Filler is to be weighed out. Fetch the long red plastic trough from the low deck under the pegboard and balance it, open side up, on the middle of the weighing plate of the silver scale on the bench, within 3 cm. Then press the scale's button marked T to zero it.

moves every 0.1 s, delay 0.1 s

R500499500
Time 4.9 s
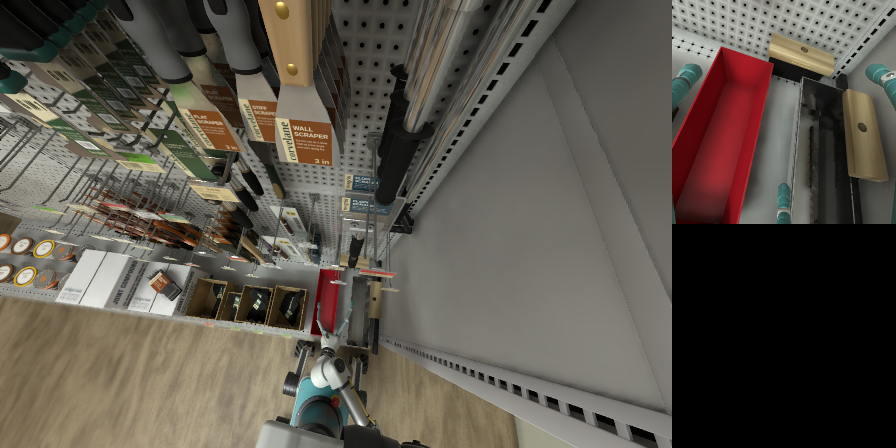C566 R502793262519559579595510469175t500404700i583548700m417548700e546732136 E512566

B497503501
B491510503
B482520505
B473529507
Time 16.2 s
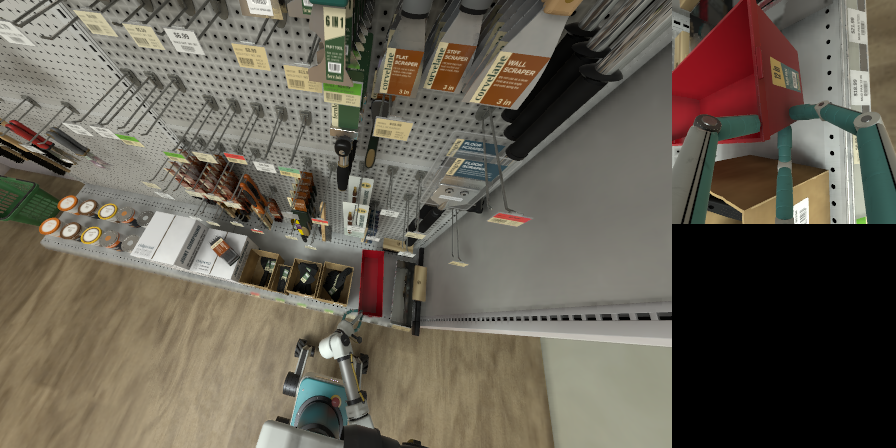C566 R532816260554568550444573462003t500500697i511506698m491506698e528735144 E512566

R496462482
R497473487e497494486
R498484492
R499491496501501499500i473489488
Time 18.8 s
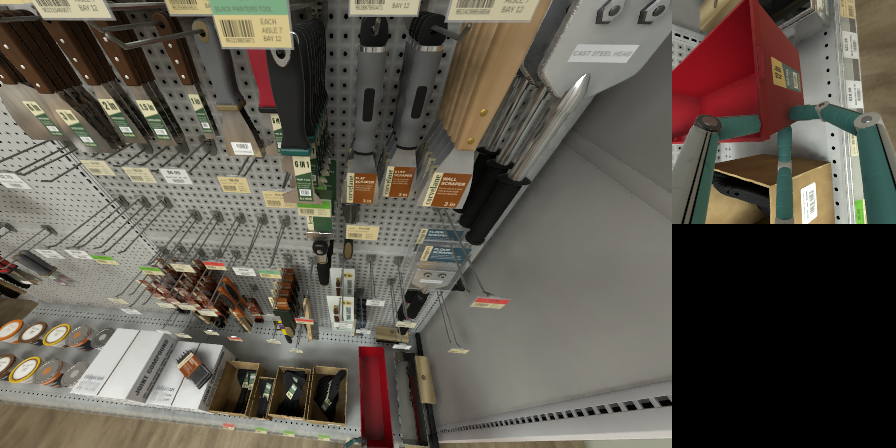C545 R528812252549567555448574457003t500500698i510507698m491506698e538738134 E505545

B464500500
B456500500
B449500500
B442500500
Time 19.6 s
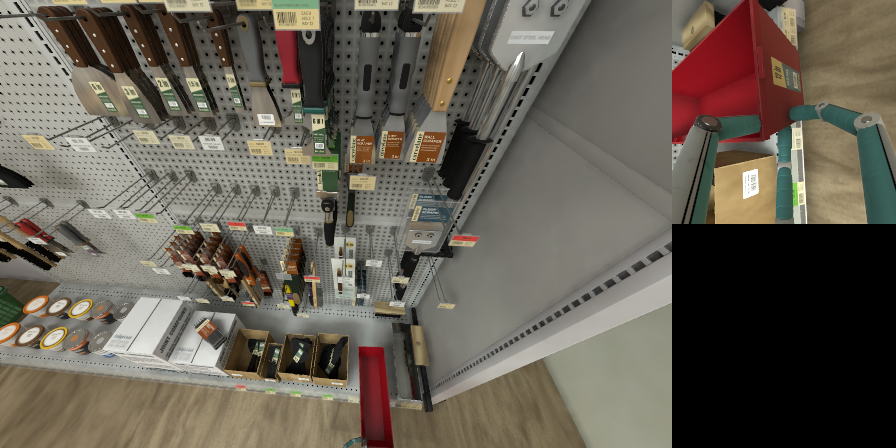C545 R528812253549567556448574457003t500500698i510507698m491506698e538739132 E505545

B430500499
B432500499
B434500500
B438500500
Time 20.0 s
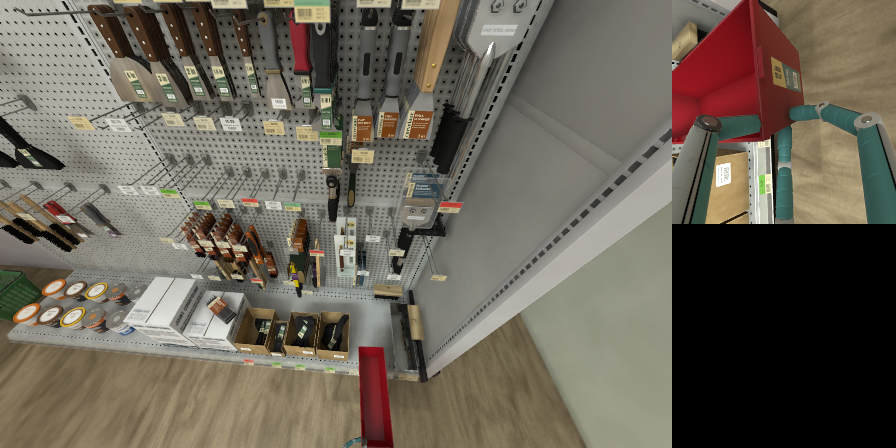C545 R528812253549567556448574457003t500500698i510507698m491506698e538739133 E505545

B443500500
B450500500
B457500500
B465500500
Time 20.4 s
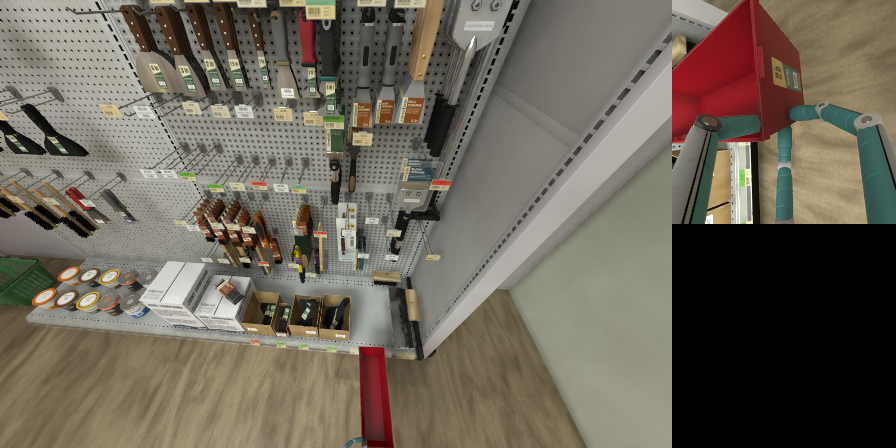C545 R529812253549567556448574458003t500500698i510507698m491506698e538739134 E505545

B473500500
B483500500
B492501500
B499503502
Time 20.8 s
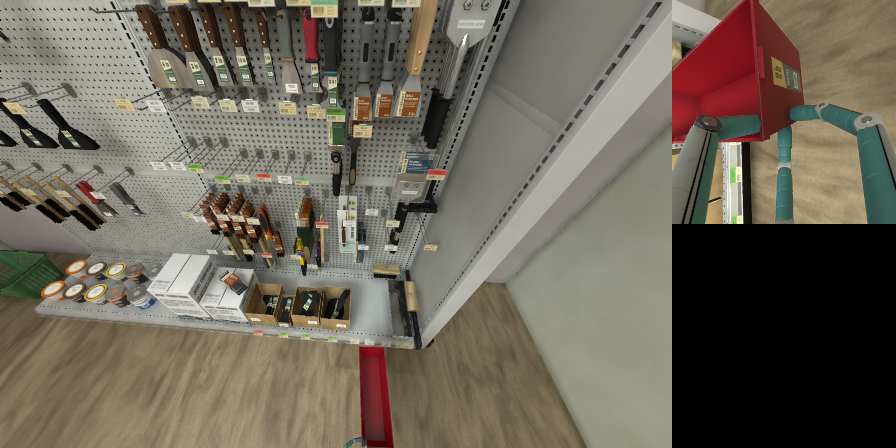C545 R529812253549567556448574458003t500500698i510507698m491506698e538739136 E505545

B504507508
B507512516
B509518524
B511525530
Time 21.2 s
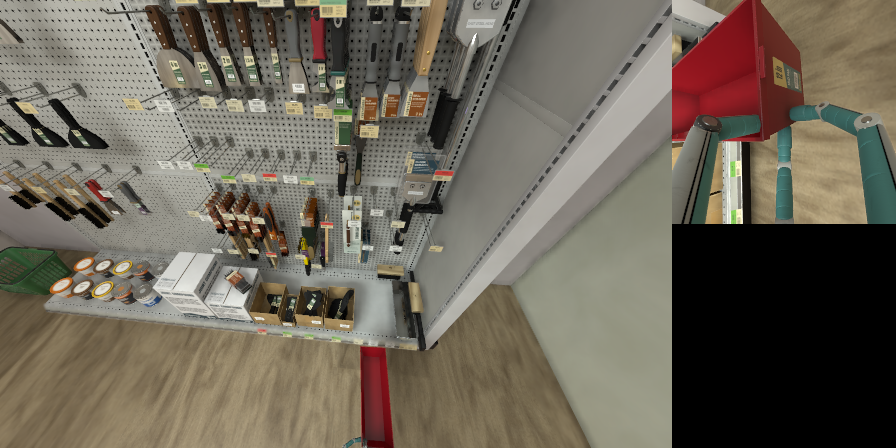C545 R527812253549567556448574458003t500500698i510507698m491506698e535739137 E505545

B514530537
B516535544
B518540550
R499499499501500499500 B520545555
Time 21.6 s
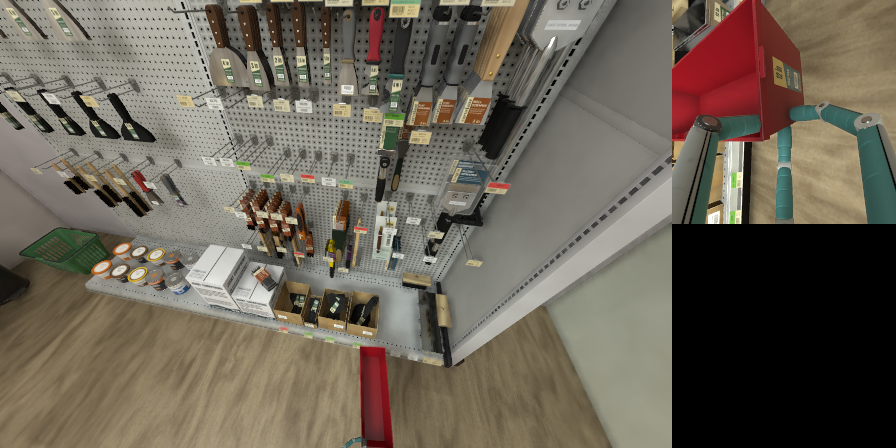C545 R527812253549567556448574458003t500500698i510507698m491506698e534739139 E505545

B522549561
B523552566
Rt500512495m525486487 B524556570
R500498499 B526560574
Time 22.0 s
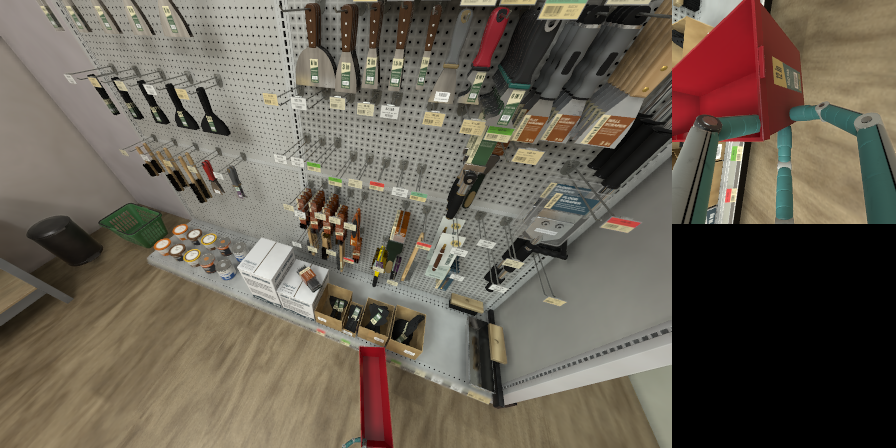C545 R527812253550567555448574457003t500500698i510507698m491506698e533739139 E505545

B527563578
B527565580
B527566582
B528568584
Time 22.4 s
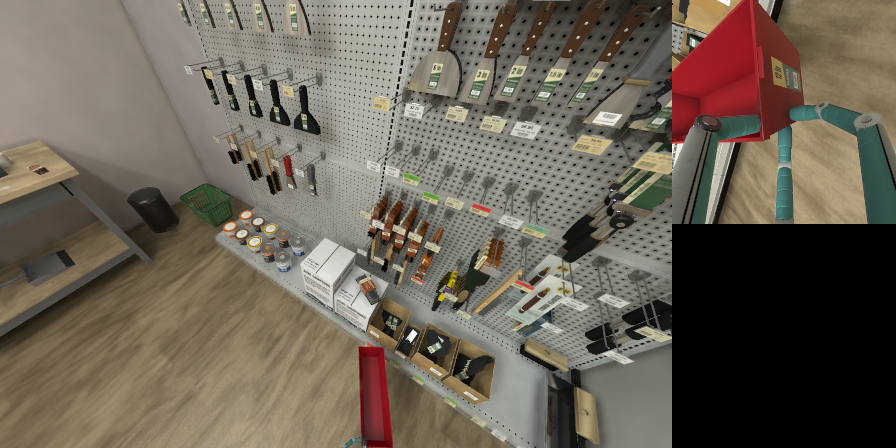C545 R527812252550567555448574457003t500500698i510507698m491506698e533739139 E505545

B528568585
B528568584
B528568584
B528567583
